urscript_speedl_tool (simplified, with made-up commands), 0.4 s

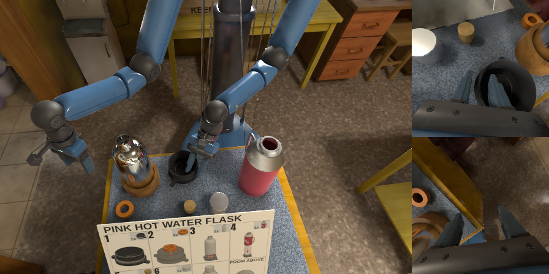R -392 685 366, -4 100 -9, -93 0 36, 70. L -22 746 380, -31 77 -56, -88 0 48, 34. Base. Camera 797, 2 82 58, 100 -2 0

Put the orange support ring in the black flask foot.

right: speedl(in_tool([0.001, 0.000, -0.001, 0.00, 0.00, -0.37]), a=5)
right: rq_move(65)
left: speedl(in_tool([0.014, 0.001, -0.032, 0.00, 0.00, 0.00]), a=5)
left: rq_move(156)
set_base([0.000, 0.000, 0.000])
